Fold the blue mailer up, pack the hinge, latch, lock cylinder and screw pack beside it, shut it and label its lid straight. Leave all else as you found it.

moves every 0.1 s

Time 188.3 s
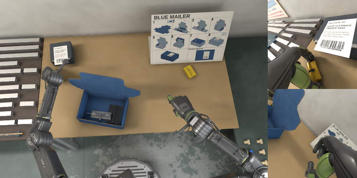C570 R547777330486595527455469584015t517526607i517568608m506543574r490540566l479539560e624755251 L391820387510598515584500445076t515499625i524407625m506408625r490460566l479461559e395779290

hold
Lm500499501
Lt500497500i500505500m500505501
hold
Lt500497500i500505500m500505500
Lt500497500i500505500m500505500
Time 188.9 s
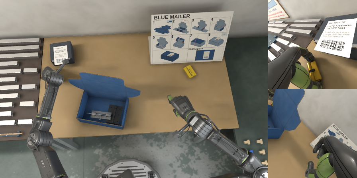C570 R547777330486595527455469584015t517526607i517568608m506543574r490540566l479539560e624755251 L391820388509598515584501445069t515496625i524413625m506410625r490460566l479461559e395779290

Lt500497500i500505500m500505500
Lt500497500i500505500
Lt500497500i500505500m500500501
Lt500497500i500505500
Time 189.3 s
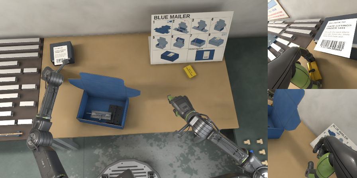C570 R547777330486595527455469584015t517526607i517568608m506543574r490540566l479539560e624755251 L391820388509598515584501445062t515492625i524419625m507410625r490460566l479461559e395779290

Lt500497500i500501500
Lt500498500i500501500m500502500
Lt500490500i500505500m500507500r500500498l500500499
Lt501482498i499510499m499511499r500500497l501500497
Lt501479498i499511499m499512499r500500497
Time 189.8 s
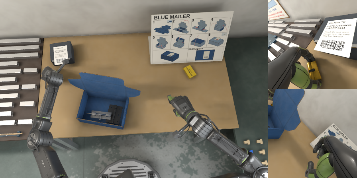C570 R547777330486595527456469584015t517526607i517568608m506543574r490540566l479539560e624755251 L391820388509598515584501445057t515489625i524419626m507414625r490460564l479461558e395779290

Lt502478497i499516498m499509499r500500497l501499497
Li498518498r500500497
Lm500507500r500500497l500500498
Lr500500497l500500498
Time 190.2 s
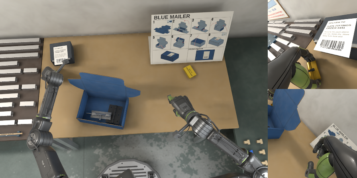C570 R547777330486595527456469584015t517526607i517568608m506543574r490540566l479539560e624755251 L391820388509598515584501445055t514488625i524419626m506417624r490460560l479460555e395779290

L500499498
L502485495499501499500t503478496i499517497r500499498l500499498
L505469490500503499500
L509462482501507500500
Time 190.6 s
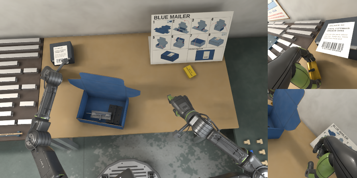C570 R547777330486595527455469584015t517526607i517568608m506543574r490540566l479539560e624755251 L393814386510598515583500444054t514489624i524420626m506418625r490459558l479459552e393778289

L513465472500510500500t504477497r499499499l500499499
L518472462499513500500
L522477456500516500500e471499472
L524481452500517500500i498516497m500505499r500499499l500500499e471497470
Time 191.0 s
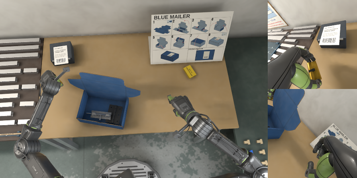C570 R547777330486595527456469584015t517526607i517568608m506543574r490540566l479539560e624755251 L400802370512598513570501429054t515489624i524420626m506418625r490459557l478458552e381777279

L524481452499518500500
L525482452499518499500
L527482454499518499500
L532485460499517500500
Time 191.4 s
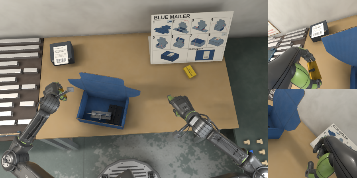C570 R547777330486595527455469584015t517526607i517568608m506543574r490540566l479539560e624755251 L411794350515598509549500413054t515489624i524420625m506418625r490458556l478458551e372776268

L538488466500516500500
L545492474500516499500
L550496482499516499500
L554498487499515500500e517503524
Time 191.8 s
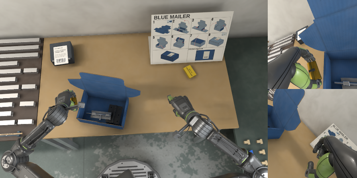C570 R547777330486595527455469584015t517526607i517568608m506543574r490540566l479539560e624755251 L427791339517598506530501405054t515489624i524420625m506418625r490458556l478458551e373776270

L555499488499514500500
L556498488500514499500
L556499488500515499500
L555499488500515500500
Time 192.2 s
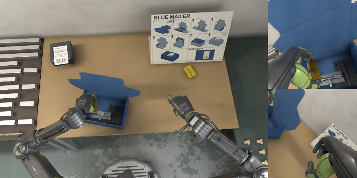C570 R547777330486595527455469584015t517526607i517568608m506543574r490540566l479539560e624755251 L455791333518598501505500400054t515489624i524420625m506418625r490458556l478458551e384779282

L555499489500514500500
L555498489500514500500
L551499489500513499500
L531498492500508499500
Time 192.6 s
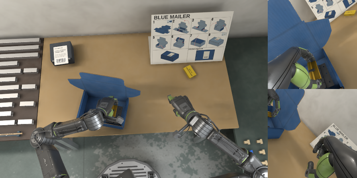C570 R547777330486595527456469584015t517526607i517568608m506543574r490540566l479539560e624755251 L479791328517598497484500401054t516489624i524420625m506418625r490458556l478458551e400780293

hold
hold
hold
L499499499
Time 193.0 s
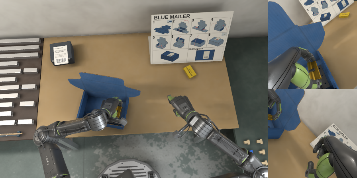C570 R547777330486595527455469584015t517526607i517568608m506543574r490540566l479539560e624755251 L481791327517598497482500402054t516489624i524420625m506418625r490458556l478458551e401780294

hold
L499506500
L498518500
L497528500
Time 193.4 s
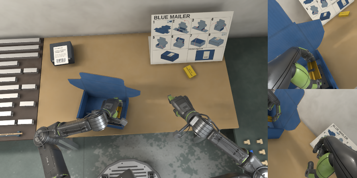C570 R547777330486595527456469584015t517526607i517568608m506543574r490540566l479539560e624755251 L481795327517598496482500402054t516489624i524420625m506418625r490458556l478458551e401782293

L498532499e492515488
L499533499501500500500
L499531499
L499526499
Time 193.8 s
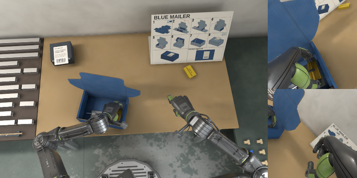C570 R547777330486595527455469584015t517526607i517568608m506543574r490540566l479539560e624755251 L481810327517598497482500402054t516489624i524420625m506418625r490458556l478458551e398790287

L499518500
L499512500
L499511499
L499508499
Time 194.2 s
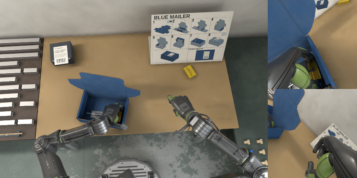C570 R547777330486595527456469584015t517526607i517568608m506543574r490540566l479539560e624755251 L481817327517598497482500402054t516489624i524420625m506418625r490458556l478458551e397793285

hold
hold
L499500499t501483498i498513498m500504499r500499500
Lt500494500i499504500m500501500
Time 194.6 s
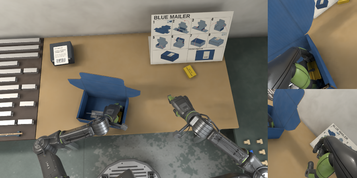C570 R547777330486595527456469584015t517526607i517568608m506543574r490540566l479539560e624755251 L481818327517598497482501402055t516489624i524420625m507418625r490458556l478458551e397794284

Lt500501500i500499500m500499500r500501500
Lt500503500i500497500m500497500r500501500
Lt500504500i500495500m500495500
Lt500506500i500492500m500491501r500501504l501501504
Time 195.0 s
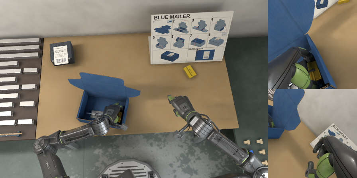C570 R547777330486595527456469584015t517526607i517568608m506543574r490540566l479539560e624755251 L481818327517598497482500402063t515493625i524415626m507415624r490458556l478458551e397794284

Lt500504500i500494500m500491501l500501503
Lm500492501r500501507l501502505
Lm499494500l500501503
Lr500500504l500500503
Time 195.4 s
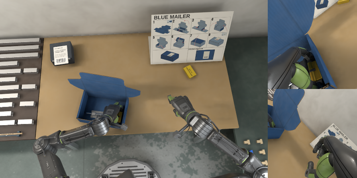C570 R547777330486595527456469584015t517526607i517568608m506543574r490540566l479539560e624755251 L481818327517598497482501402072t515496625i524411626m507408625r490460563l478461556e397794284

Lr500500502l500500503
Lt500499500m500499501r500500502l500500502
Lm500500501
Lm500501501l501500501
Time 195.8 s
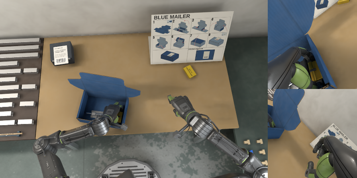C570 R547777330486595527456469584015t517526607i517568608m506543574r490540566l479539560e624755251 L481818327517598498482501402072t515496624i524411626m506406626r490460566l478460559e397794284

Lm500501500
Lm500502500
Lm500502500
Lm500503500
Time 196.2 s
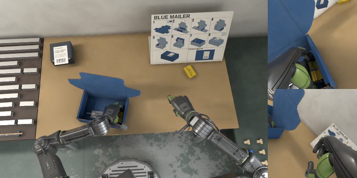C570 R547777330486595527456469584015t517526607i517568608m506543574r490540566l479539560e624755251 L481818327517598498482501402072t515496624i524411626m506407625r490460566l479460559e397794284

hold
Lm500503500
Lm500503500
hold
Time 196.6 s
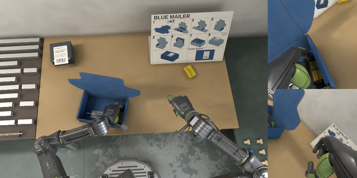C570 R547777330486595527456469584015t517526607i517568608m506543574r490540566l479539560e624755251 L481818327517598497482501402071t515496624i524411626m506409625r490460566l479460559e397794284

hold
Lm500503501
hold
Rt500499502i500502504m500500502
Rt501491512i500512514m499503518
Rt501478517i501527517m498519539
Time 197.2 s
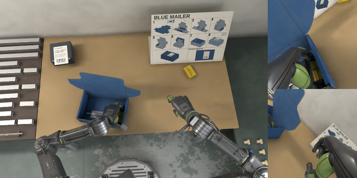C570 R547777330486595527456469584025t518520615i517577619m506544587r490540566l479539560e624755251 L481818328517598498482501402070t515496624i524411626m507410626r490460566l479460559e397794284

Rt500469513i506529511m499552545 Lm499502500
Rt499472504i505520502m501553530
Rt497484499i505509498m502535509
Rt497493499i502504499m501518500
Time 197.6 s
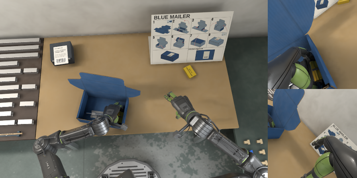C570 R547777330486595527456469584096t516489623i523602626m506599626r490540566l479539560e624755251 L481818327517598498482501402070t515496624i524411626m506410626r490460566l479460559e397794284

Lm500502500
hold
R500499501500501500500t500508502i501496501m500495500 L499499499
R507503515498510501500t500517502i501488501m500489500 L499487499499500500500
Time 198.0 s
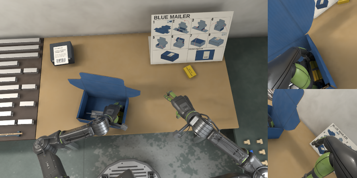C570 R548777331486595527458469585094t515492624i524600626m506602626r490540566l479539560e624755251 L481817327517598497482500402070t515496624i524411626m506411625r490460566l479460559e397793284

R514508531495520502500t500515501m500489500 L499471499
R518510539494525502500t500510500i500494499m500489500 L499460500
R519510541495527501500t500501499i500493499m500490500 L498456499500501500500m500499500e503476516
R519509541495528501500t500504500i500498500m500495500 L490456498501501501500
